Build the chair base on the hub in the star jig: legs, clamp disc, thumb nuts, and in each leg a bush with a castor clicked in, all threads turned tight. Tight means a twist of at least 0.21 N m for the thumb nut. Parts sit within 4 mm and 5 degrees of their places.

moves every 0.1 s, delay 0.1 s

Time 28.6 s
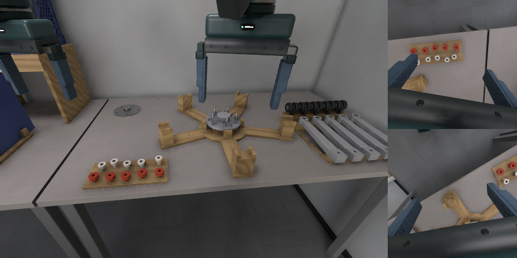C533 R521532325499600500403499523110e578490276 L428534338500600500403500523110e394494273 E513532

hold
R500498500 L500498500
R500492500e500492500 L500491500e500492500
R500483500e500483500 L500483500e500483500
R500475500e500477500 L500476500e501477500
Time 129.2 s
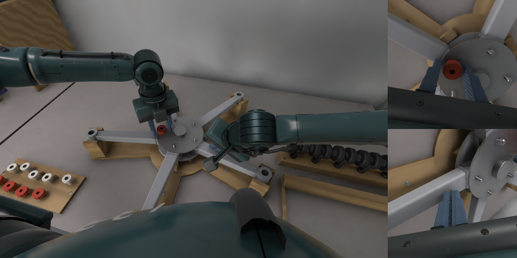C549 R517609330474585546420455540002e602544288 L478608344500600501587499549037e408541318 E515549

R501516500 L500502501499438500500
L500501501499437500500e500502500
L500501501499437500500
L500501502500437500500e500501500
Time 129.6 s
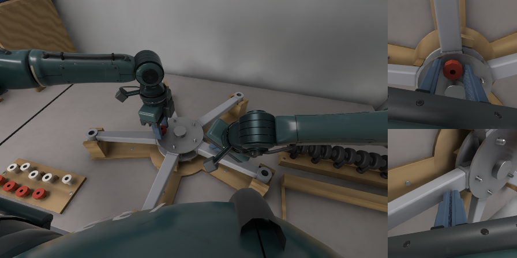C549 R517609331474585546420455540002e602544289 L478608344500600501516499599037e408542318 E515549

L500502502499437500500
L500501501499438499500e500499500
L500501501499437499500
L500501502499437500500
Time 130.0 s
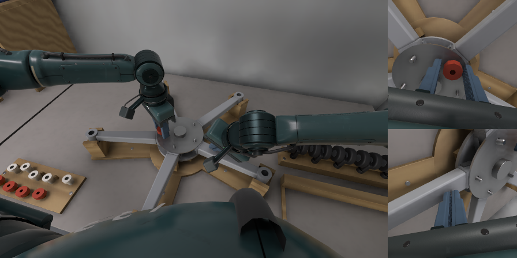C549 R517609331474585546420455540002e602544288 L478607344500600501434499575037e408542318 E515549

L500501502499437500500
L500501502499437500500
L500502501499436500500e498501499
L500502501499437499500
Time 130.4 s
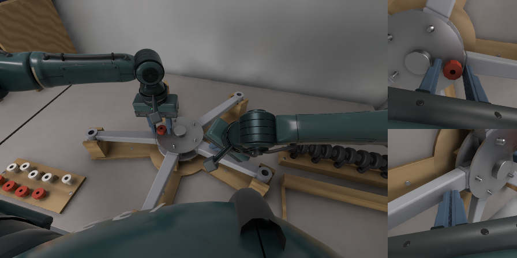C549 R517608331474585546420455540002e602544288 L478607344500600500400500494037e408543318 E515549

L500501501500438499500
L500501501499437500500e498502499
L500501501499437500500
L501501502499437500500
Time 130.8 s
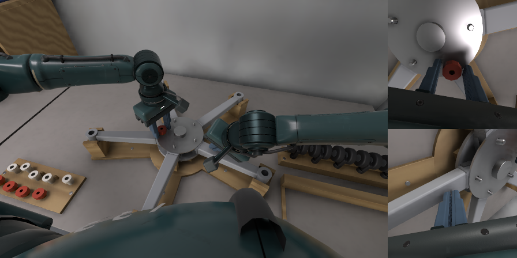C549 R517609331474585546420455540002e602544289 L478608344500600501442501418037e408544318 E515549

L500502501499446499484e499502499
L500501502500487499500
L500501502500533500500
L500501501500558501500
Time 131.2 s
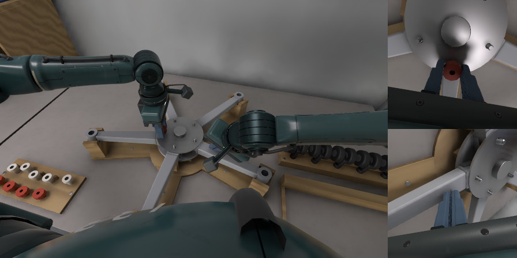C549 R517609330474585546420455540002e602544288 L478608344501600501483501401027e407545318 E515549

L500501501501563501500e501496501
L500501502501564500500
L500501502501563500490
L500501502501563500500e501496501
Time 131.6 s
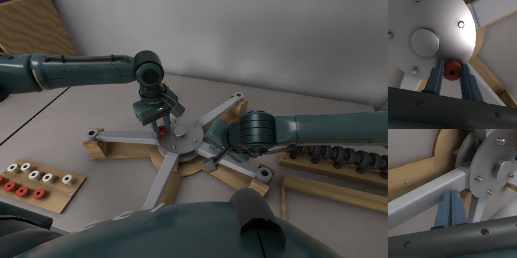C549 R517609331474585546420455540002e602544289 L478608344501600500413501452027e408544318 E515549

L500501502501562500500
L500501502501563500500
L500501502502563500500
L501501502502563500500e499496500
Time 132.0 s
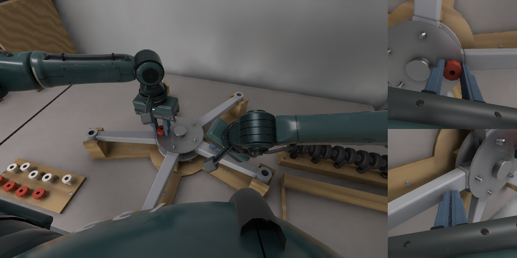C549 R517609331474585546420455540002e602544288 L478608343500600500407500537027e408543318 E515549

L501501502501564500500
L501501502501563500500
L501501502501563500500e499496500
L501501502501563500500
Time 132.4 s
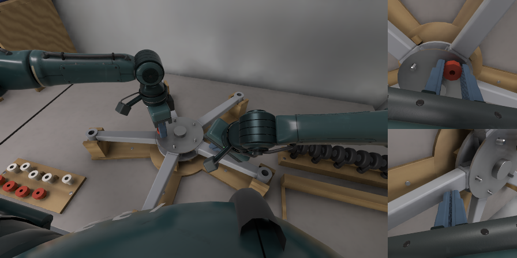C549 R517609331474585546420455540002e602544288 L478608344500600500471500596027e408542318 E515549

L501501502502563499500
L501501501502564499500
L501501501502563499500e498496499
L501501501501563499500
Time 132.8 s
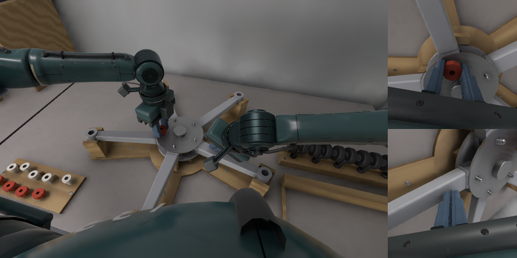C549 R517609330474585546420455540002e602544288 L478608344500600500557500582027e408541318 E515549

L501501501501563499500
L501501501501563499500
L501501501501563499500e498498499
L501501501501563499500
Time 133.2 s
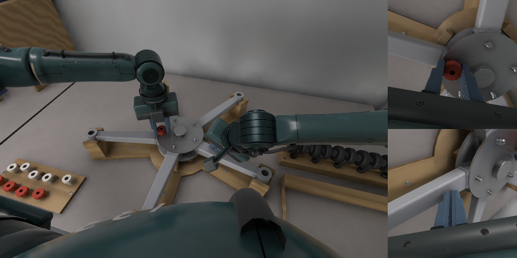C549 R517609330474585546420455540002e602544288 L478608344500600500600500506027e408540319 E515549

L501501501501563499500
L500501501501563499500e498497499
L500501501501558499500
L500501501501539499500
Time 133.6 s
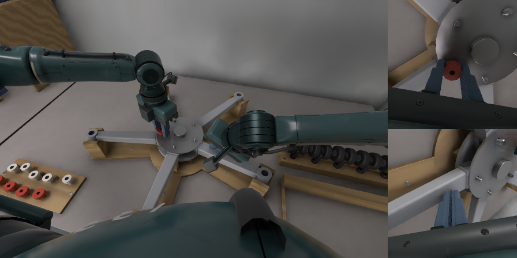C549 R517609330474585546420455540002e602544288 L478608344500600501568500426027e409540319 E515549

hold
hold
hold
L500501501500475499510
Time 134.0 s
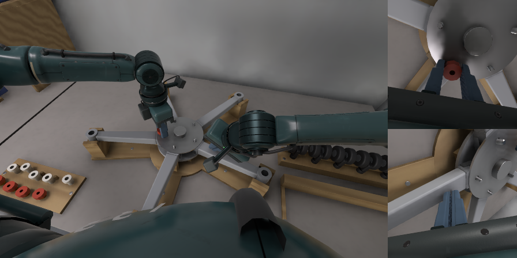C549 R517609330474585546420455540002e602544288 L478608344500600501549500413027e408539319 E515549

L500501501500450499500e498499499
L500501501500438499500
L500501502499437499500
L500501502499438500500
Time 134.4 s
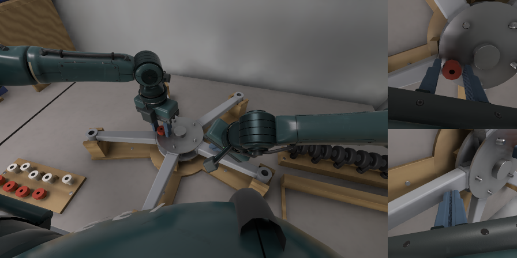C549 R517609331474585546420455540002e602544289 L478608344501600502592500462037e408539319 E515549

L500501502499437500500e500502500
L500501502499437500500
L500502501499437499500e500499500
L500502501499438500500
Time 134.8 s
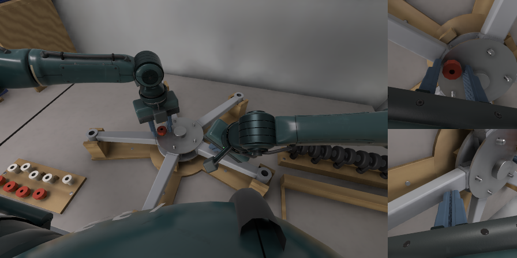C549 R517609331474585546420455540002e602544289 L478608344500600501588499548037e408541319 E515549

L500501501499437500500
L500501502499437500500
L500501502499437500500
L500501502499437500500e500501500
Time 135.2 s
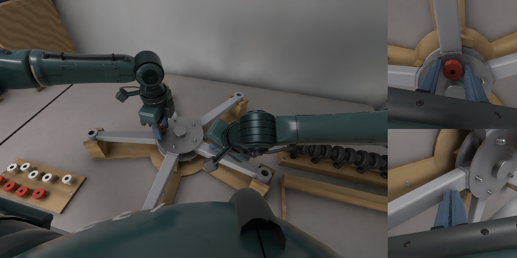C549 R517609331474585546420455540002e602544288 L478608344500600501517499599037e408542318 E515549

L500501501499437499500
L500501501499437499500
L500502501499438500500e500502500
L500502502499437500500
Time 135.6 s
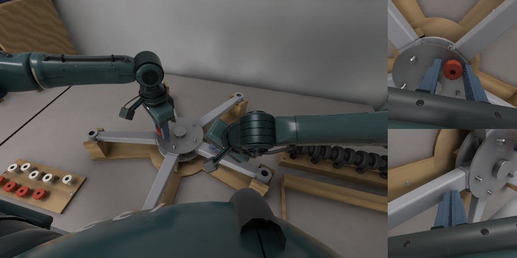C549 R517609331474585546420455540002e602544289 L478608344500600501434500575037e408543318 E515549

L500501502499437500500
L500501501499437500500e500501500
L500501501499437500500
L500501501499437499500
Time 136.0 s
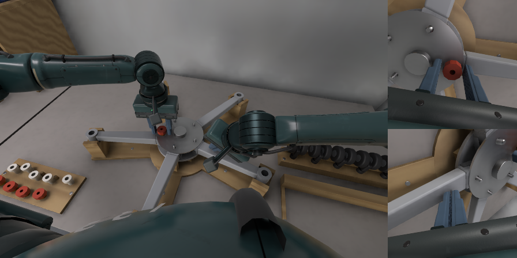C549 R517609331474585546420455540002e602544289 L478608344500600501400500496037e408544318 E515549

L500501502499437499500e499503499
L500501501499438500500
L500501501499437500500
L500502501499436500500e500501500
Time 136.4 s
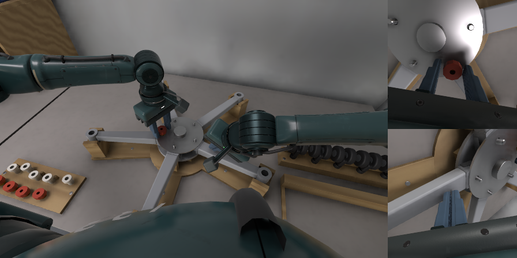C549 R517609331474585546420455540002e602544288 L478608344500600500441501419037e408544318 E515549

L500502502499445500484
L500501502500487500500
L500501501500532500500
L500501501501557500500e499495500
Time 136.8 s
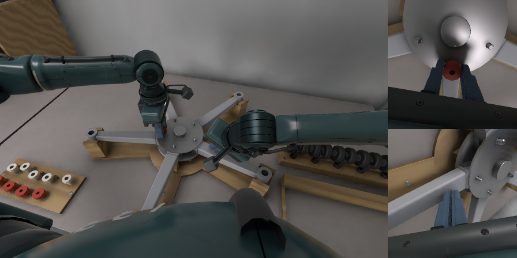C549 R517609330474585546420455540002e602544288 L478608344500600501482501402027e408545318 E515549

L500501501501563500500
L500501501501563500500
L500501501501563500490
L500501501501563500500e502498501
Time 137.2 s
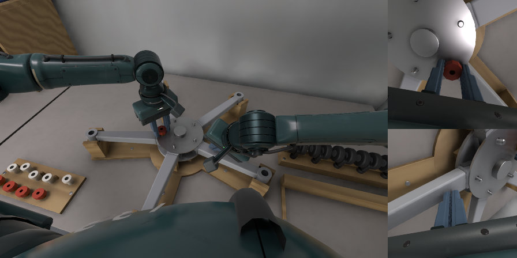C549 R517609330474585546420455540002e602544288 L478608344500600500412500452027e408544318 E515549

L500501501501563500500
L500501502501563500500
L500501502501563500500e499496500
L500501502501563500500
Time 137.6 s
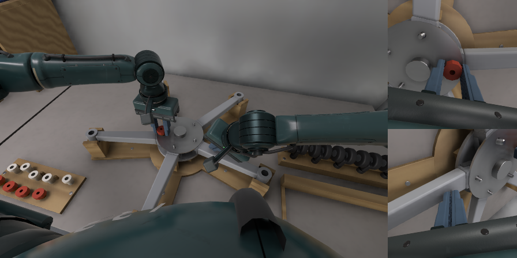C549 R517609331474585546420455540002e602544288 L478608344500600500408500538027e408543318 E515549

L500501502502563500500
L501501502501563499500e500498500
L501501501501563500500
L501501501501563500500
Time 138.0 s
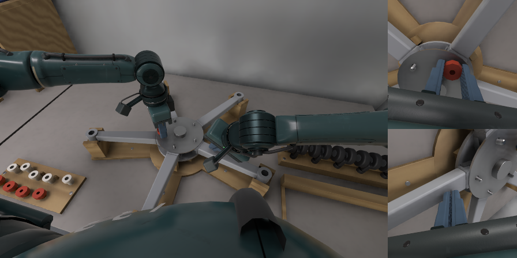C549 R517609331474585546420455540002e602544288 L478608344500600500472500596027e408542319 E515549

L500501501501564500500e500497500
L501501501501563499500
L501501501501563499500
L501501501502563499500e498497499
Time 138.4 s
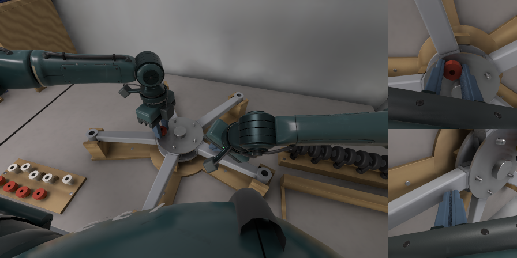C549 R517609330474585546420455540002e602544288 L478609344500600500558500582027e408542319 E515549

L501501501502563499500
L501501501501562499500
L501501501501562499500e500497500
L501501501501563499500
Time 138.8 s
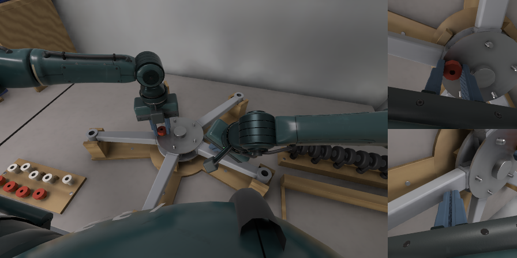C549 R517609330474585546420455540002e602544288 L478609344500600501600500506027e409541319 E515549

L501501501501564499500
L501501501501563499500
L501501501501555499500e498499499
L500501501500514499500
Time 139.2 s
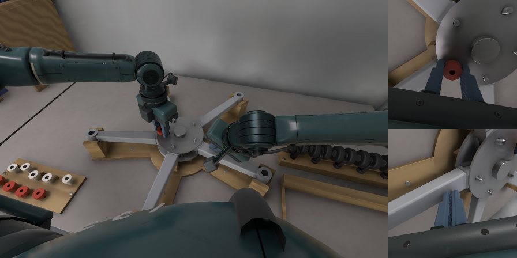C549 R517609330474585546420455540002e602544288 L478608344500600501567501426027e409540319 E515549

L500501501500467499510
L500501501500442499500e498499499
L500501501499437499500
L500501502499438499500
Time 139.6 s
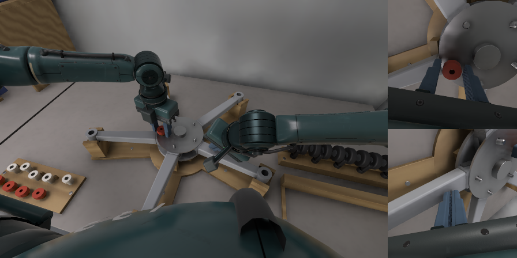C549 R517609331474585546420455540002e602544289 L478608344500600501592500461037e408539319 E515549

L500502502499437499500
L500502502499436500500e500502500
L500501502499437500500
L500501502499437500500
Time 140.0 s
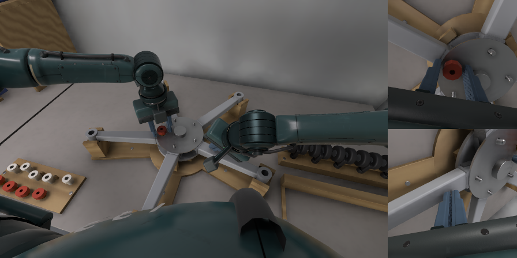C549 R517609331474585546420455540002e602544288 L478608344501600501588499548037e408541318 E515549

L500501501499437500500e500502500
L500501501499437500500
L500501501499437500500e500501500
L500502501499437500500
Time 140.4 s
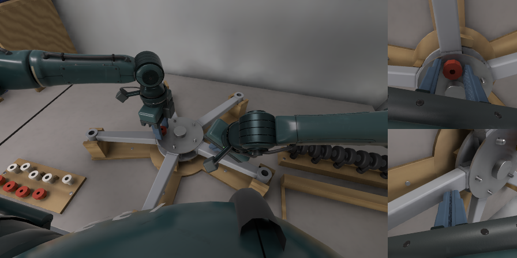C549 R517609331474585546420455540002e602544288 L478608344500600501518499598037e408542319 E515549

L500501502499437500500e499499500
L500501502499437499500
L500501502499437499500
L500501501499437500500
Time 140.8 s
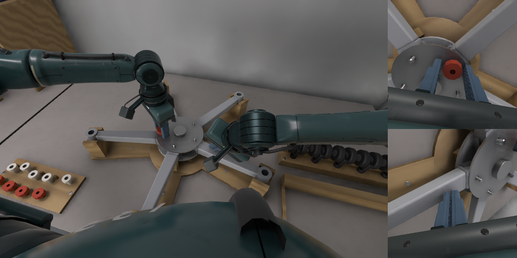C549 R517608331474585546420455540002e602544288 L478608344500600501434499575037e408542318 E515549

L500501501499437500500e500500500
L500502501499437500500
L500502501499437500500
L500502502499437499500
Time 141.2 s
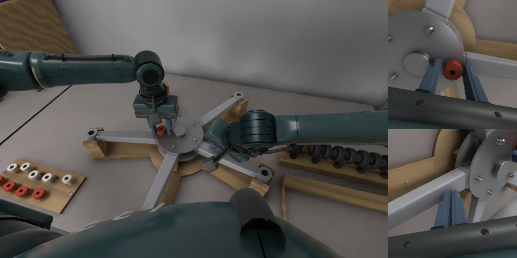C549 R517609331474585546420455540002e602544289 L478608344500600501400500496037e408543318 E515549

L500501502499437499500e499502499
L500501501499437500500
L500501501499437500500
L500501501499437500500
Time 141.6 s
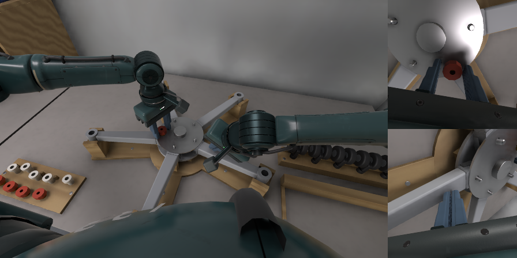C549 R517609331474585546420455540002e602544289 L478608344500600501442501419037e408544318 E515549

L500501502499442500500e500501500
L500502501500462500500
hold
L500501501
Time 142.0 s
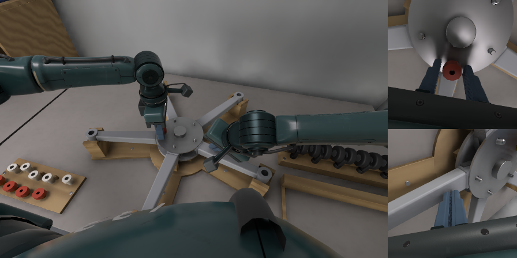C549 R517609331474585546420455540002e602544288 L478608343500600501505501400037e408545318 E515549

hold
L500501502499504500484
L500501502500525500500
L500501502500548500500
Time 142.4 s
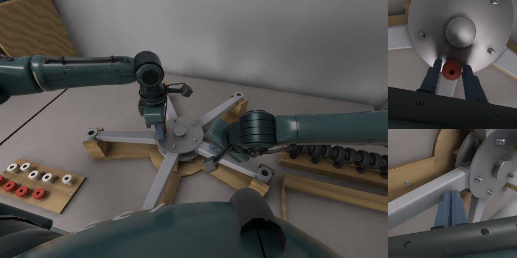C549 R517609331474585546420455540002e602544288 L478608344500600501500501400031e408545318 E515549

L500501501500560500500e501495501
L500501501500562500500
L500501501501562500500
L500501501501563500490
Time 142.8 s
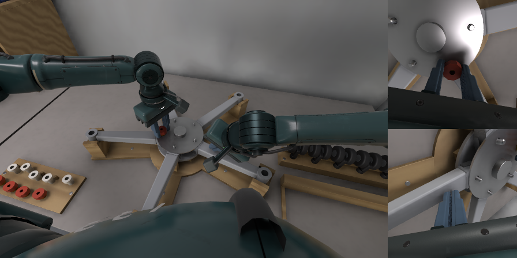C549 R517609331474585546420455540002e602544288 L478609344500600500425501434027e408544318 E515549

L500501501501563500500e501495501
L500501502501563500500
L500501502501562500500
L500501502501563500500
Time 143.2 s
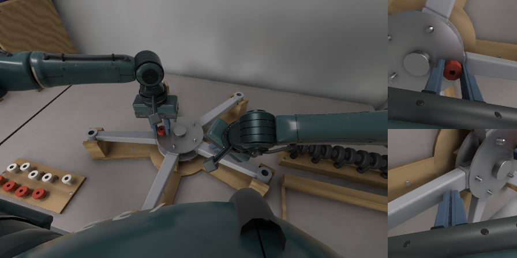C549 R517609331474585546420455540002e602544288 L478608344500600500402500517027e408543318 E515549

L500501502501562500500
L501501502502563500500e499495500
L501501502502563500500
L501501502502563500500
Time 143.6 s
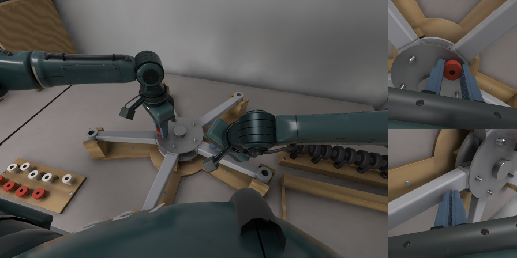C549 R517609331474585546420455540002e602544288 L478608344500600500452500588027e408542318 E515549

L501501502501563500500
L501501501502564500500e500497500
L501501501502563499500
L501501501501563499500
